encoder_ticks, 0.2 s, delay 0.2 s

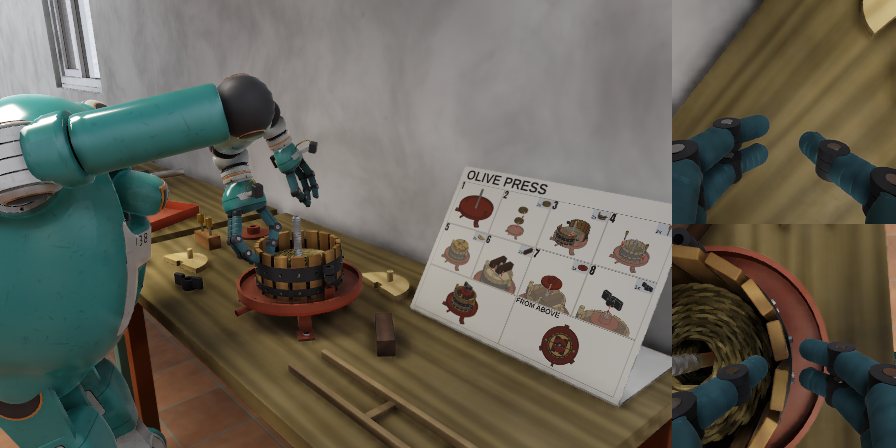R joints 111 24 -90 107 -90 93 76, 365 -3 945, 21 -33 -92, -88 -48 -3, 22, tips 0 -20 145, 12 19 147, -12 18 146. L joints 55 70 -34 116 -116 90 -65, 501 301 974, 40 5 -91, -38 -90 -22, 21, tips 0 19 145, 12 -18 146, -12 -19 146. Torso joints 476. Base. Camera 344 -1095 1338, 15 94 -30, 99 -17 -3
3310,2321,1019,3263,1022,3103,2916,22,0,-20,145,12,19,147,-12,18,146,2674,2842,1666,3366,728,3077,1310,21,0,19,145,12,-18,146,-12,-19,146,476,0,0,2048

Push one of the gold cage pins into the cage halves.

3371,2330,1082,3252,1099,3154,2902,22,0,-21,145,12,19,147,-12,18,146,2674,2841,1666,3366,728,3078,1310,21,0,19,145,12,-19,146,-12,-19,146,476,0,0,2048
